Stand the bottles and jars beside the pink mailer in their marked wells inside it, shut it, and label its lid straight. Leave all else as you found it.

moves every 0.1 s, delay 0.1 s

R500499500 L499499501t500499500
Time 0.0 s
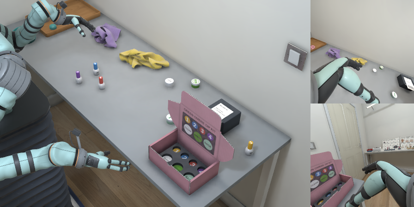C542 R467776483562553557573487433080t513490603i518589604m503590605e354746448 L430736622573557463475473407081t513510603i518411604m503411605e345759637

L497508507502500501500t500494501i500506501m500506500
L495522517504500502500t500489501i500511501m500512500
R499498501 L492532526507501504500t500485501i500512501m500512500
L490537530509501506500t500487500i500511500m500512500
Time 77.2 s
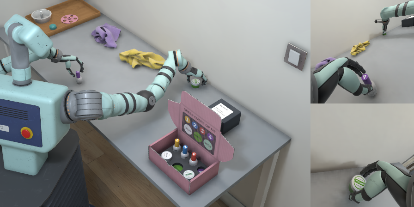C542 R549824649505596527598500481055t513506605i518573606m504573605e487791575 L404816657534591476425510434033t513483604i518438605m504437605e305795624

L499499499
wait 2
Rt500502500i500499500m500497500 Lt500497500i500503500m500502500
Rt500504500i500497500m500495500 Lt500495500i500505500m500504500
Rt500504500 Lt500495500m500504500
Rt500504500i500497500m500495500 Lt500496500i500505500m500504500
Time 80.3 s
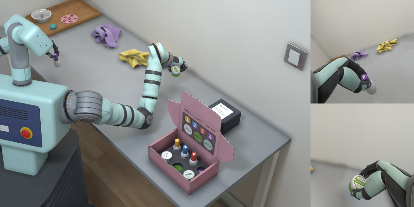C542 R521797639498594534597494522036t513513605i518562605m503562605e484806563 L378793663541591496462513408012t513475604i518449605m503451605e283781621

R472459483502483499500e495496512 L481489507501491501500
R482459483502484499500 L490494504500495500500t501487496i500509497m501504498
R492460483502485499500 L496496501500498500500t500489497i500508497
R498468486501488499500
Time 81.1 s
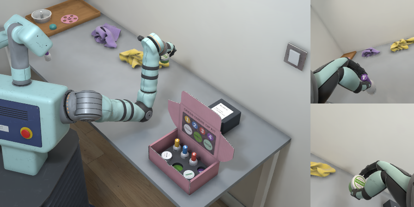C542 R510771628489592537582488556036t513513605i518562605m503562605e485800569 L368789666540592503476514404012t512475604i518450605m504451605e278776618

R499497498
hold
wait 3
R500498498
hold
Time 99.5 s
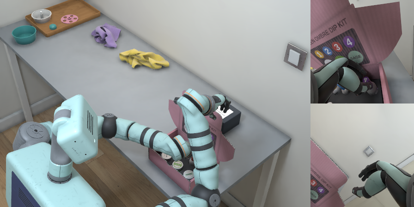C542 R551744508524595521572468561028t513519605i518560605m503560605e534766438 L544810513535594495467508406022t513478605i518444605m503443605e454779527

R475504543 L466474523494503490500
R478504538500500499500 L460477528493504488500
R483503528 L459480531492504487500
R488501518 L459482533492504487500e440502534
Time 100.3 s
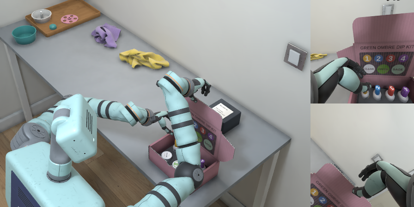C542 R538747532525595520572468561028t513519605i518560605m503560605e524759451 L514792537562574473459502409022t513478605i517444605m503443605e411779555

L470488544493504487500
L475488545493504487500
L484490544493503488500
L493491542493503489500
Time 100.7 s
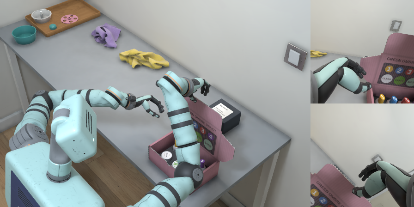C542 R538747532525595520572468561028t513519605i518560605m503560605e524759451 L502787556573557462453501412022t513478605i517444605m503443605e386776557

L501493532495502491500
L506495520497501494500
L506497509498500496500
L503498503
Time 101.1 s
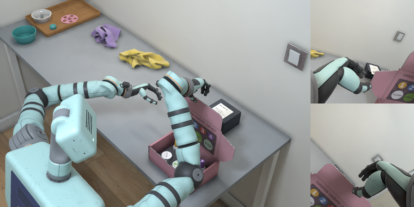C542 R538747532525595520572468561028t513519605i518560605m503560605e524760451 L501784570578544455450500413022t513478605i517444605m503443605e383773557

L501498500
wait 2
L500498498
hold
R500499497 L500498497
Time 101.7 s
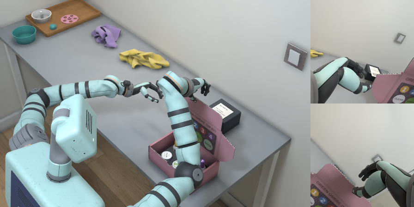C542 R538747532525595520572468561028t513519605i518560605m503560605e524760451 L502784572579542455450500413022t513478605i517444605m503443605e383774557

R501499497 L501498496
R501498497 L501498496
hold
hold
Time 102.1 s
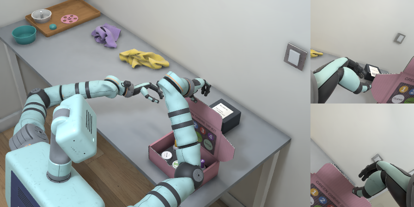C542 R539747531525595520572468561028t513519605i518560605m503560605e524760451 L503784571579542455451500413022t513478605i517444605m503443605e384774557

R500500498
R502506499500500501500
R504512499
R505514500
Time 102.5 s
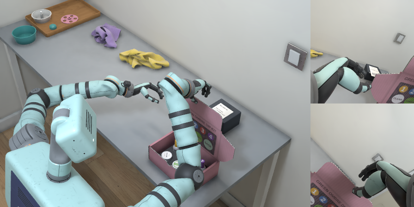C542 R539749531524595520572469561028t513519605i518560605m503560605e524760451 L503784571579542455450500413022t513478605i517444605m503443605e384774557

R504513500
R503512500
R503511500
R502508500
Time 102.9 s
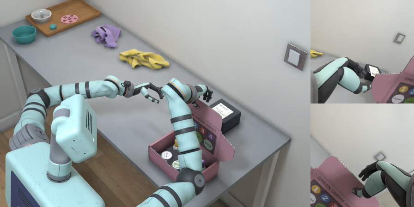C542 R541756532524595520572469562028t513519605i518560605m503560605e525764449 L503784571579542455450500413022t513478605i517444605m503443605e384774557

R501506500
R501503500
R500501499
hold
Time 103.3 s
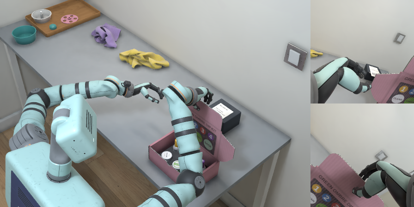C542 R542758533524595520572469561028t513519605i518560605m503560605e525766449 L503784571579542455450500413022t513478605i517444605m503443605e384774557

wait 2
R500498498t500506500i500496500m500495500
hold
Rt500506500m500495500
Rt500505500i500496501m500495500
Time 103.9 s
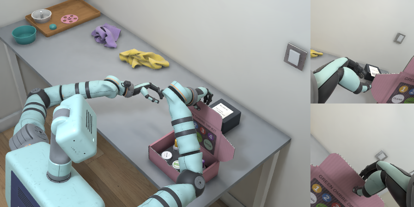C542 R542759533524595520572469561022t513522605i518557605m503556605e525766449 L503784571579542455450500413022t513478605i517444605m503443605e384774557

Rt500505500m500495500
Rt500505500i500495500m500495500
Rt500505500i500493500m500495500
Rt500505500i500493500m500495500
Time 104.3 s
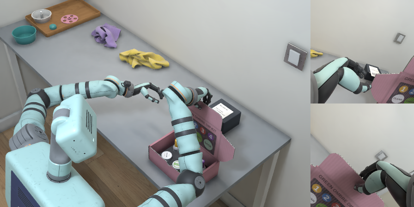C542 R542759533524595520572469561011t513528605i518553606m503551605e525766449 L503784571579542455450500413022t513478605i517444605m503443605e384774557

Rt500506500i500494500m500495500
Rt500506500i500493500m500494500
R497498495503500498500t500506498i499495498m500498499
R492499491507500493500t502518491i499488494m501494496
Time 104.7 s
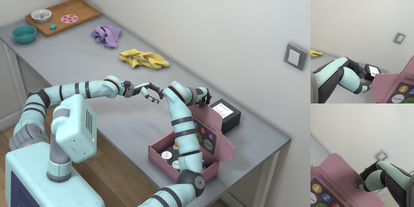C542 R542759533524595520572469561001t513532605i518546606m503546606e525766449 L503784571579542455450500413022t513478605i517444605m503443605e384774557

R488500488509500489500t504529484i498481490m501491494e508516487
R486501487509500489500t504531482i498480489m501490494
R486503487510500489500i498479489m500489494
R487504488510500488500
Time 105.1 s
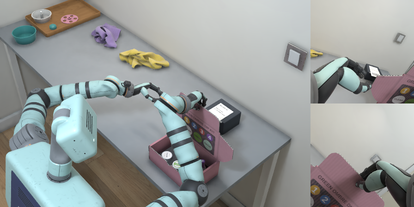C542 R538759529536588531567452557000t513535604i518545605m504545605e528773444 L503784571579542455450500413022t513478605i517444605m503443605e384774557

R488506489509500488500
R489508489509500489500
R490511489510500489500e505513485
R491514491510501488500e505512484
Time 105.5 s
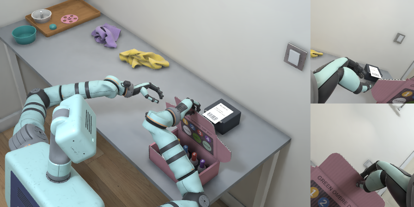C542 R532761525551574544557433548000t512536603i517545605m501545605e530780438 L502783571579542455450500413022t513478605i517444605m503443605e384774557

R493516492510501488500e504512485
R495519493509500489500
R496521495509500489500
R497521496510500488500
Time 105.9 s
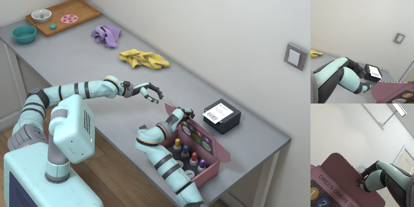C542 R528764521563556554543417536000t512537603i517546606m500546605e531785432 L502783570579542455450500413022t513478605i517444605m503443605e384774557

R498520496510500488500
R497519495510501488500m504490495e501507492
R498518496511501487500
R499519498511500487500
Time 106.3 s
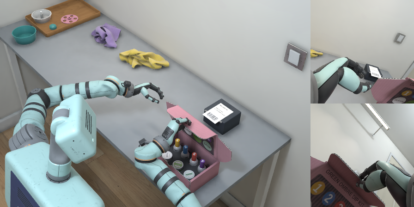C542 R526771520572534561526406522000t513535604i517545605m501546605e532790427 L503784571579542455451500413022t513478605i517444605m503443605e384774557

R500520499511500487500
R501520500511500487500t504530482i499480489
R503519501509500488500
R504518503506500492500
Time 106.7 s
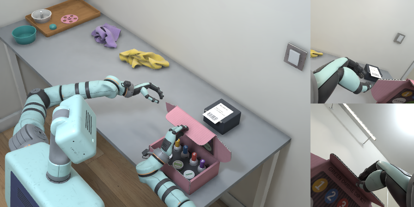C542 R526778519576507564506400504000t513535604i517545605m505546605e530794426 L503783571579542455451500413022t513478605i517444605m503443605e384774557

R505517504503500496500e495504504
R506515504m499487494
R505511504
R504509503t504529483i499476488
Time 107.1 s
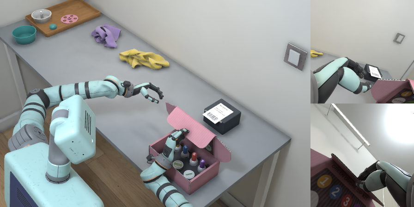C542 R527783520576493564496400495000t513535604i517547606m505550606e528796427 L502783570579542455450500413022t513478605i517444605m503443605e384774557

R504508502
R503507502
hold
hold
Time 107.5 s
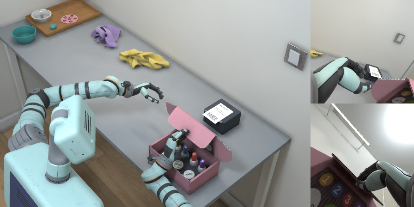C542 R527784520576493564495400495001t514536604i517548606m506551606e528796427 L502783570579542455450500413022t513478605i517444605m503443605e384774557

R498498498494500507500t501516493i499487495m499491497
R494490495490500511500t500499500i500499500m500499500
R495486495488500513500i500501500m500501500
R497484496488500514500t500498500i500502500m501503500
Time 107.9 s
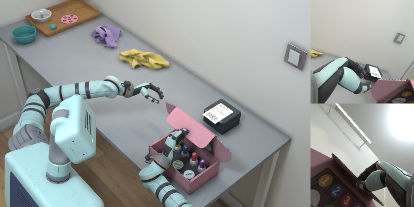C542 R526782519576502565502400501002t513535604i517549606m505550606e529796426 L503784571579542455450500413022t513478605i517444605m503443605e384774557

R497481496488500514500t500498500i500502500m501503500e505491500
R496479495489500514500t500497500i500502500m501503500e503492503
R494478494489500513500t500490500i500507498m499507499e500495505
R494478493490500512500t500487500i500510497m498508499e498497507
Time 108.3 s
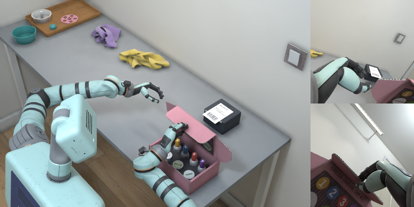C542 R524775518573529562522404518008t513532604i517553607m506554606e531793426 L503783571579542455451500413022t513478605i517444605m503443605e384774557

R493477493491500510500i501509497m498505499
R495477493493500510500i501505500
R502477489498499511500i500500501m499499500
R510478483503497513500i500497501
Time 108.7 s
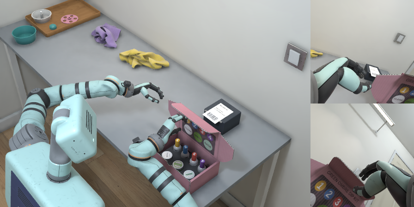C542 R522767516566549557538413531028t513520604i518562604m504560605e529792430 L503783571579542455450500413022t513478605i517444605m503443605e384774557

R517481479505497515500t500499501e508500485
R522484478506497516500
R524488479506497516500
R525491479505496515500
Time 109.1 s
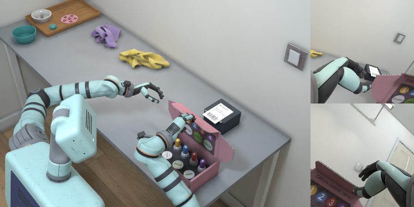C542 R528759508551559563555422529028t513519605i518560605m504560605e531793424 L503783571579542455450500413022t513478605i517444605m503443605e384774557

R525493479505496515500e510501475
R526496479506497516500e509501474
R527500480506497516500e506503472
R527503481505497516500e504503471
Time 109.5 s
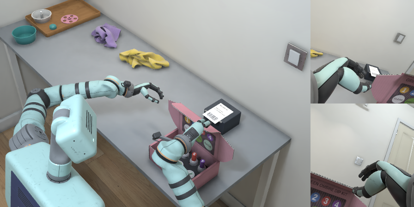C542 R539757500532564570571435527028t513519605i518560605m504559605e535794414 L503784571579542455450500413022t513478605i517444605m503443605e384774557

R527506483505497516500
R527510484505497516500
R526514486505497516500
R525516487506496516500
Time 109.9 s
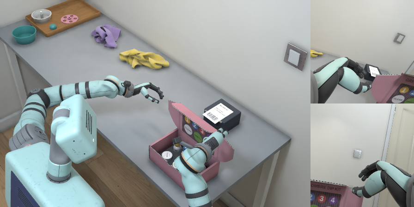C542 R550760493512564576584452527028t513519605i518560605m504559605e536796401 L503783571579542455450500413022t513478605i517444605m503443605e384774557

R524518489506496516500
R523520490505497516500
R523521492505497516500
R522522494505497515500
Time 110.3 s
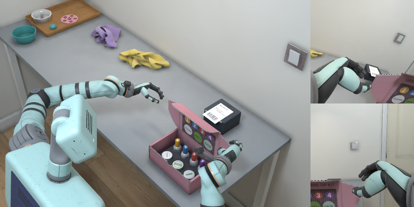C542 R560768488492558581591472529028t513519605i518560605m504559605e534800391 L503783571579542455450500413022t513478605i517444605m503443605e384774557

R520524497505497515500
R519524499505497515500
R514521501505497513500
R510515501504498510500
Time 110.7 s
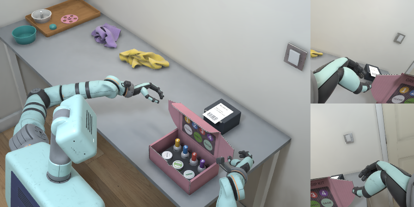C542 R569779487475547584594492533028t513519605i518560605m504559605e531803388 L503783571579542455450500413022t513478605i517444605m503443605e384774557

R505508501502499506500
R502503500 L499498499
hold
R499499499500500500500
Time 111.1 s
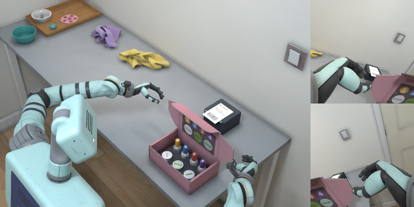C542 R572784488469541586594500535028t513519605i518560605m504559605e530805388 L503783571579542455450500413022t513478605i517444605m503443605e384774557

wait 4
R499498500
R499498501
hold
hold
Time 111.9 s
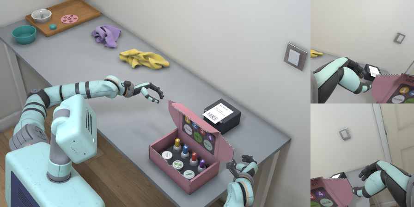C542 R572784488468541585594500535028t513519605i518560605m504559605e530805388 L503783571579542455450500413022t513478605i517444605m503443605e384774557

hold
R495503506 L507503495500502500500t500503500i500497500m500497500
R492507514500501500500 L515507492
R492508516 L517508491500502499500
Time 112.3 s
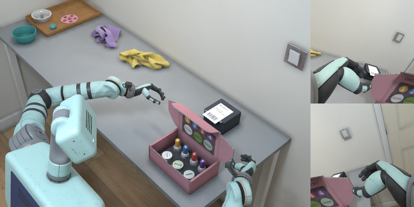C542 R571785490469541586594500534028t513519605i518560605m504559605e530805389 L505785570578542454449500414025t513479605i517442605m503442605e385774557

R493506515 L515508491t500501500
R493505513 L513506491
R494504512 L511504491
R495503509 L509503493
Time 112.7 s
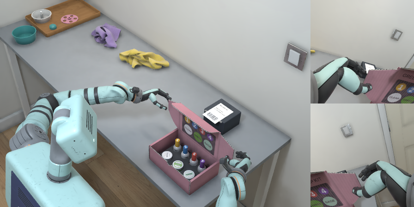C542 R568788497469541586594500534028t513519605i518560605m504559605e528808394 L512789566578542452448500415028t513481605i517441605m503440605e392779557

R496502507 L507502495
R497501504 L504501496
R498500502
hold
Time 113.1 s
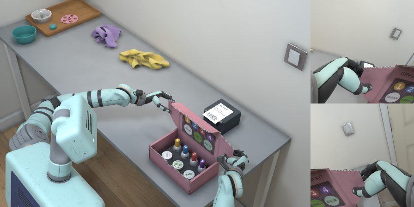C542 R567790500469541586594500534028t513519605i518560605m504559605e527808397 L515790564578542453448500415028t513481605i517441605m503440605e395782556

hold
hold
R500498499
hold
R500498499 L499499500
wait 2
